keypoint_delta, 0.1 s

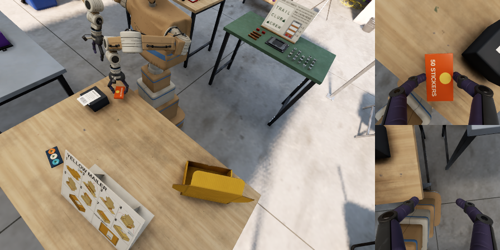R -499 818 1025, -16 98 -14, -66 0 75, 77, tips 0 -47 146, 0 47 147. L -318 885 774, 2 98 -21, -100 0 -8, 50, tips 0 38 146, 0 -29 146. Base. Camera 952, 12 84 53, 99 -15 0

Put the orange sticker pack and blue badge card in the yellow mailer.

R500500500503500496497500503t500500500i500500500 L499500500516500502486499499t500482496i500524493 B500500500
